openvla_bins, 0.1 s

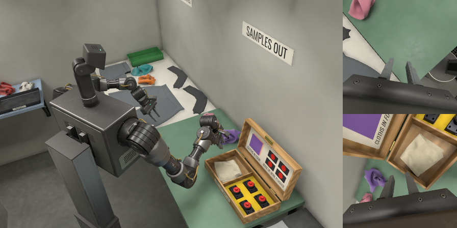R 282 170 1732, 44 61 66, -34 79 -51, 30. L -93 23 2019, 56 74 39, -49 67 -56, 34. Base. Camera 1376, -9 -78 -61

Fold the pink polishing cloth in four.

125 121 131 126 123 117 70 128 128 128 128 130 127 78 128 128 128
